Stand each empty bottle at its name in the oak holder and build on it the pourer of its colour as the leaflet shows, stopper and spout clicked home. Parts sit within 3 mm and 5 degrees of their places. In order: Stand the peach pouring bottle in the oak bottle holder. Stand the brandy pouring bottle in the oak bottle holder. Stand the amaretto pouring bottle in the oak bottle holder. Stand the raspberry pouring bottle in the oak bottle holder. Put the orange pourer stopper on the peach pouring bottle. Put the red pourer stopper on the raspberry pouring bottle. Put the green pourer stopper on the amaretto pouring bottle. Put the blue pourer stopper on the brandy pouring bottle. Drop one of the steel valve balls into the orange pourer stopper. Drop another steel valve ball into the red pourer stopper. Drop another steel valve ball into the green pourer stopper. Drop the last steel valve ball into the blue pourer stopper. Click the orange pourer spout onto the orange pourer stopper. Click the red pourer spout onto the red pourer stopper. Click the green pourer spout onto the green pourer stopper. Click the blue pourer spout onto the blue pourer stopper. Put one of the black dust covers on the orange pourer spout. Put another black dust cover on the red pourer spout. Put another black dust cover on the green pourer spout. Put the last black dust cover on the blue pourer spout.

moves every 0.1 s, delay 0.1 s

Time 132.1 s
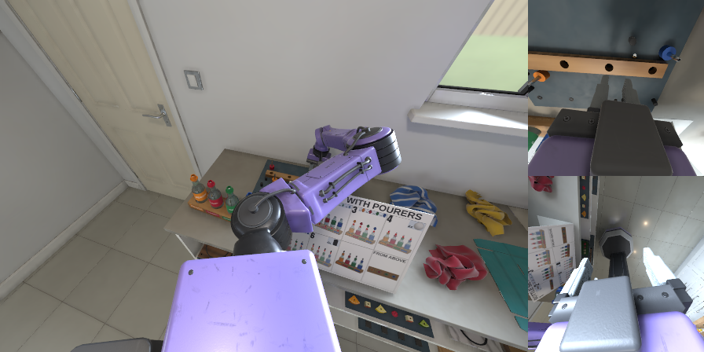C546 R611566222500600500509500400094e559517156 L567652405499600499593500463027e561561332 E585546

L523523512501494499500
L510519506
L503513503
L500507501
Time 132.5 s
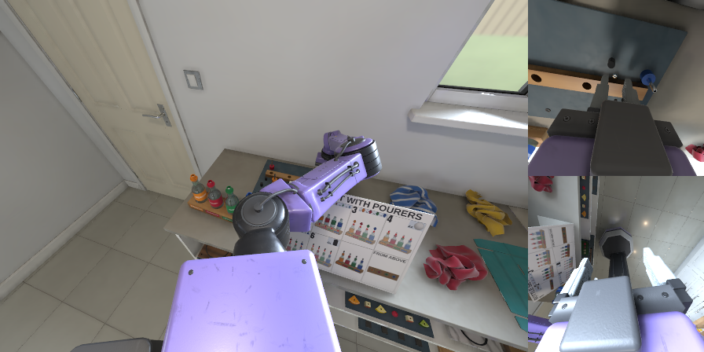C546 R611566222500600500509500400094e559517156 L575660409500600500595500470027e559568336 E585546

hold
hold
hold
L499501501500500500490
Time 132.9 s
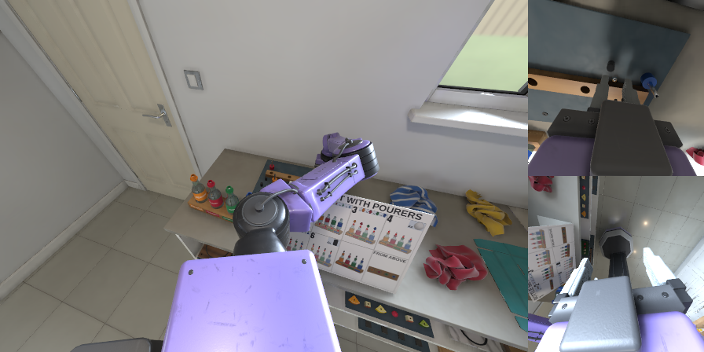C546 R611566222500600500509500400094e559517156 L575661409500600500595500470027e559569336 E585546

L499504502
L498509502
L499514501
L499516500
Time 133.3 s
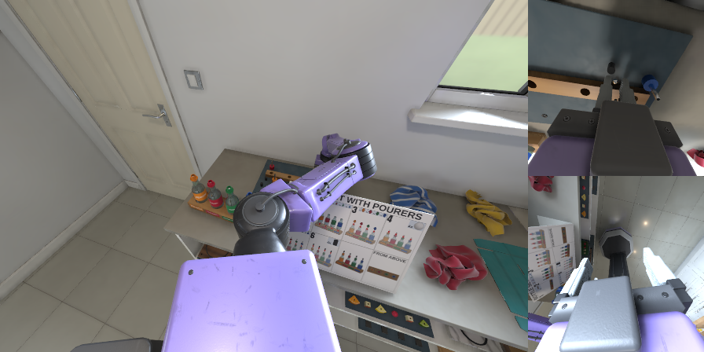C546 R611566222500600500509500400094e559517156 L575665410500600500595500470017e559571337 E585546

L500514500
L500509500
L500505500
hold
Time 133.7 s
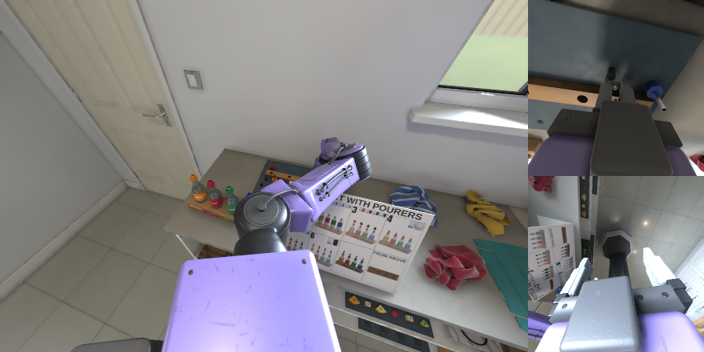C546 R611566222500600500509500400094e559517156 L575668410500600500595500470017e558574338 E585546

hold
hold
L500500500500500500483
hold
hold
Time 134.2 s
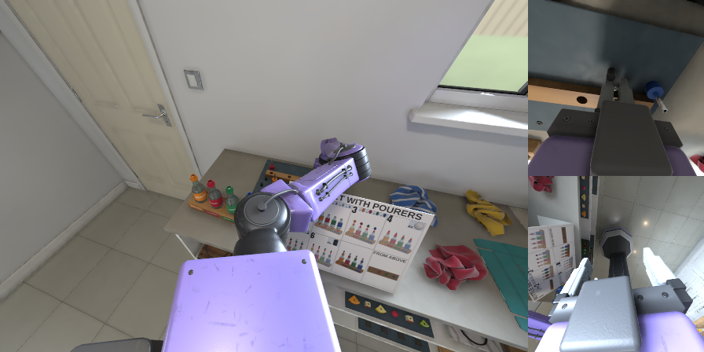C546 R611566222500600500509500400094e559517156 L575668410500600500595500470009e558574338 E585546

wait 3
L500494500e503500495
L500487500e504495495
L500478499e505486495
L499472499
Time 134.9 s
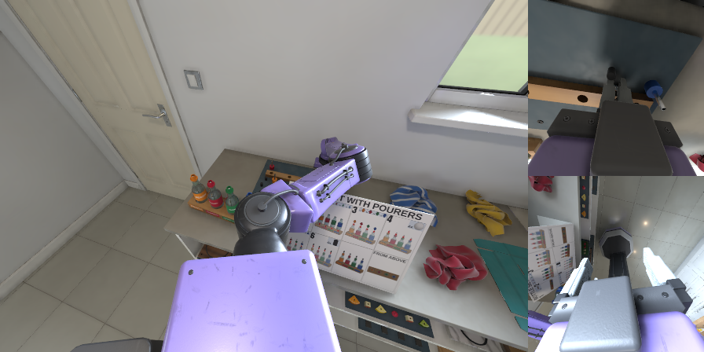C546 R611566222500600500509500400094e559517156 L575665410500600500595500470009e559573336 E585546

L495468496
L488466492499499501500
L477463485499498501500
L467461479498497501500e506460479
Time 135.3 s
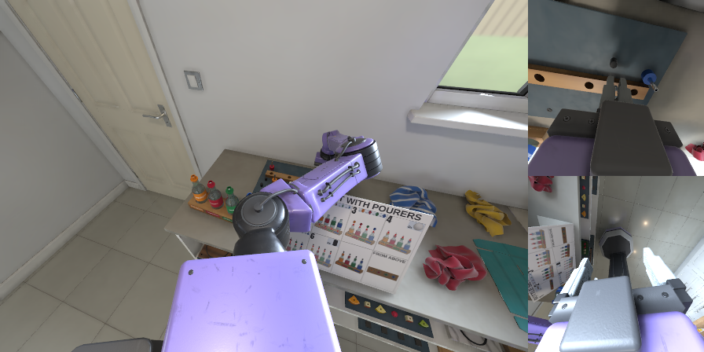C546 R611566222500600500509500400094e559517156 L572654408500600500596500471009e561562333 E585546

L458462473497496501500e505461477
L454465470497495501500e502464478
L451469468496495501500e500466479
L450472468496495502500e498469481
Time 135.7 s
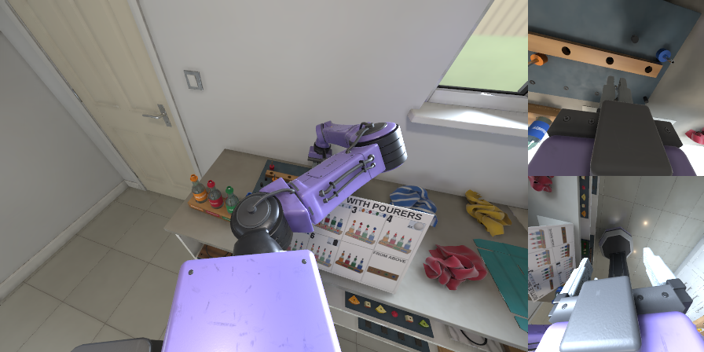C546 R611566222500600500509500400094e559517156 L557641398500600497597499476009e562548325 E585546

L449475468496495502500e497473483
L449476467496494502500e495475485
L449477466496494501500e494477486
L448478466496494501500e494479487
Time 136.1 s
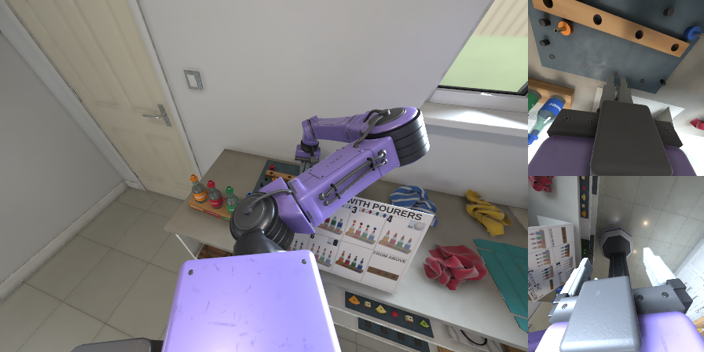C546 R611566222500600500509500400094e559517156 L541633388499600494598500482009e561538319 E585546

L448479466497495501500e493481490
L448480467497495501500e493483492
L448480466496495501500e493485494
L448480466496495501500e492487497
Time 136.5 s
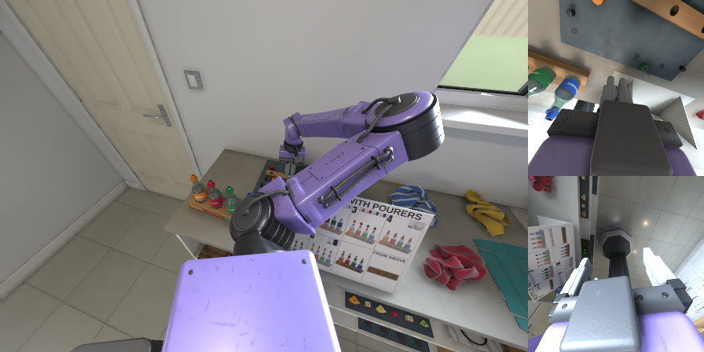C546 R611566222500600500509500400094e559517156 L523626377499600490599500488009e558532316 E585546

L447481466496494501500e492489499
L447482466496494501500e492491503
L447483465496494501500e492493506
L448486466497495501500e491495511
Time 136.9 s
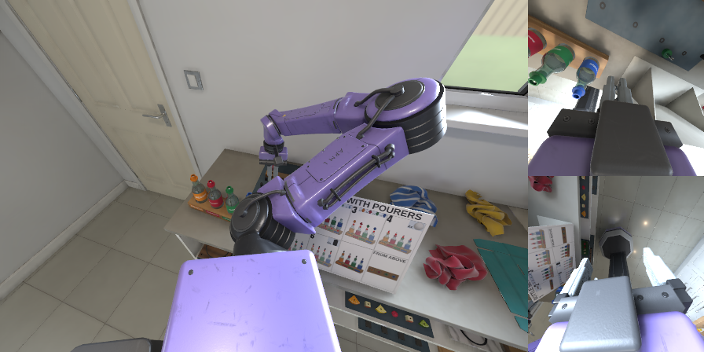C546 R611566222500600500509500400094e559517156 L503618363500599486600499496009e555528316 E585546

L454492470497496501500e491498515
L463500476497496501500e492502518
L476508485
L488513493
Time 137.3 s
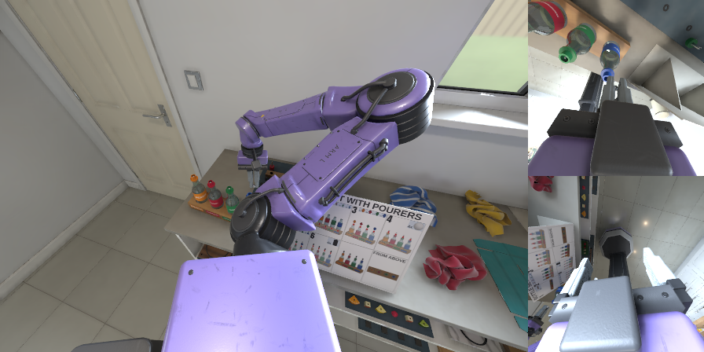C546 R611566222500600500509500400094e560517156 L489617354501599483600499501009e552527321 E585546

L496512499
L500507500
L500503500
hold
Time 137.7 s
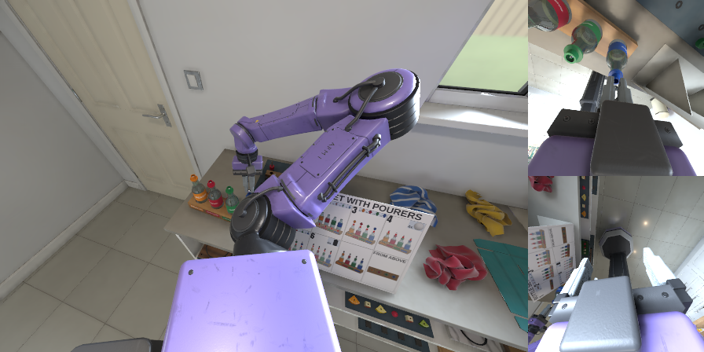C546 R611566222500600500509500400094e559517156 L488620354500598482600500501009e551528323 E585546

hold
hold
hold
L500502500
L499505499
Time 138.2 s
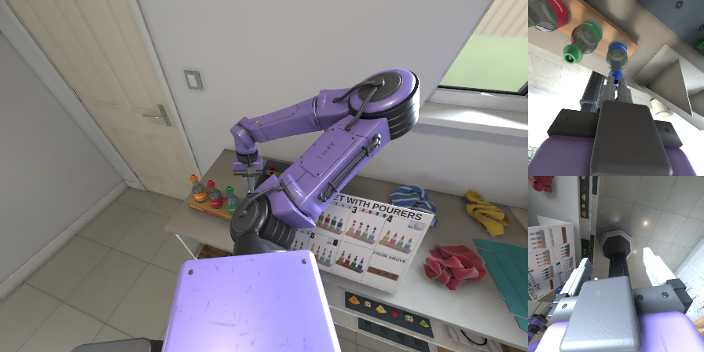C546 R611566222500600500509500400094e559517156 L488621354500598482600500501009e551528323 E585546

L499507499
L499506499
L500505500
hold
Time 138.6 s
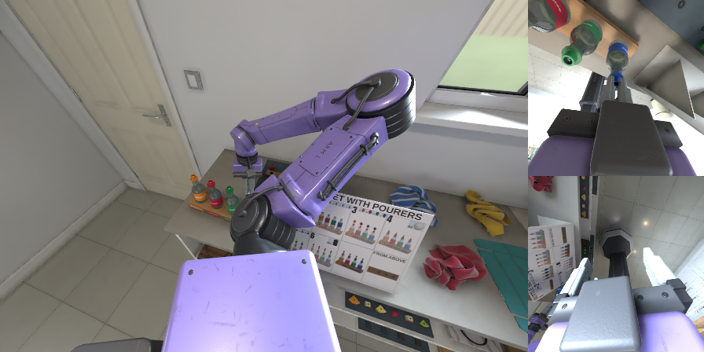C546 R611566222500600500509500400094e559517156 L488623354500598482600500501009e551529325 E585546

hold
hold
L500500500500500500518
hold
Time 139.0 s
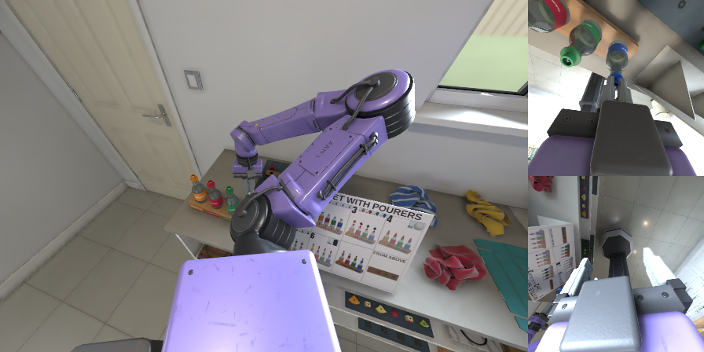C546 R611566222500600500509500400094e559517156 L488623354500598482600500501027e551529325 E585546

hold
hold
hold
hold
L503494506501501500516
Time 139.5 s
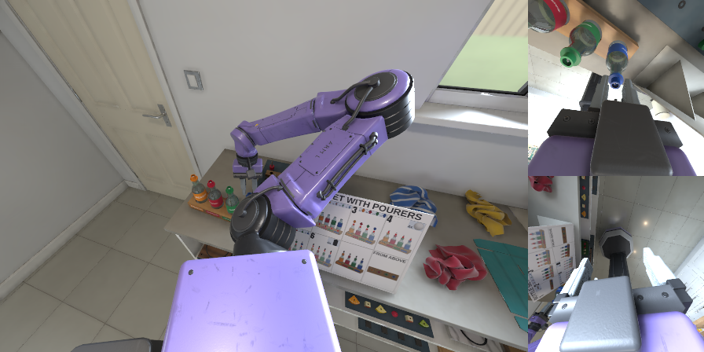C546 R611566222500600500509500400094e559517156 L488623354500598482600500501027e551529325 E585546

L507490514502503500500
L514494529503505500500e502501498
L520503542503507500500e501505505
L525513552504508500500e499509513
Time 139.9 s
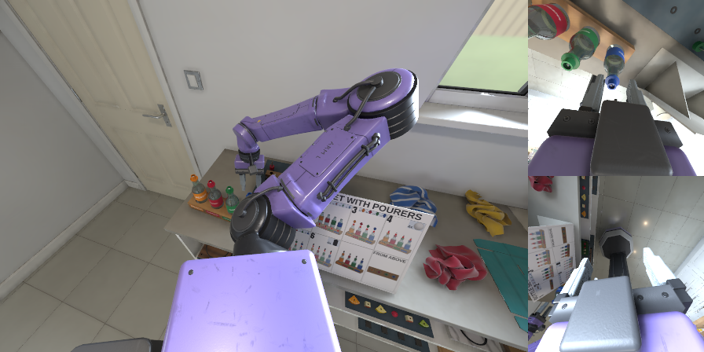C546 R611566222500600500509500400094e559517157 L492621362499599485600500496043e552529325 E585546

L528519557505509499500e498511516
L529522557506509499500e497513519
L529523557506509499500e496516521
L528524556506509499500e496518522
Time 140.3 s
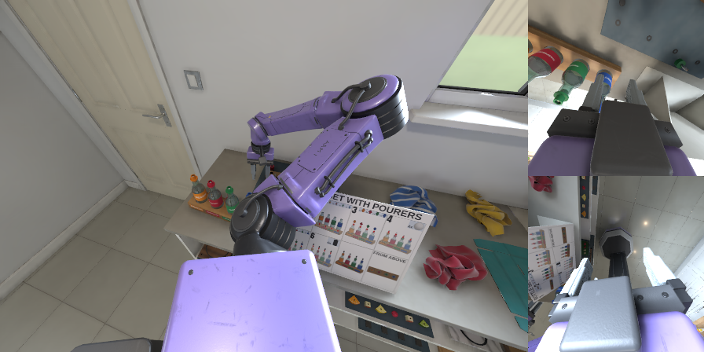C546 R611566222500600500509500400094e559517156 L502629382498600491599500485043e551534330 E585546

L528526556506509498500e494521524
L528529555506509498500e493523525
L526532552506509498500e492525525
L521534542505507499500e493527523
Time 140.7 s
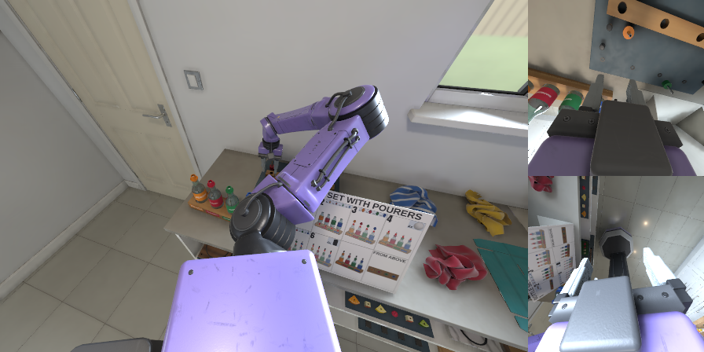C546 R611566222500600500509500400094e559517156 L512638401499600497597500474043e548542339 E585546

L515534531504505499500e494525519
L508529517
L503522507
L500514502
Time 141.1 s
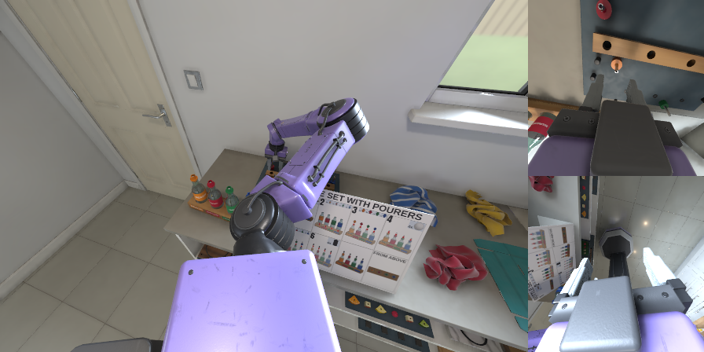C546 R611566222500600500509500400094e559517156 L515649409500600499595500470043e546549345 E585546

L500507500
L500503500
hold
hold
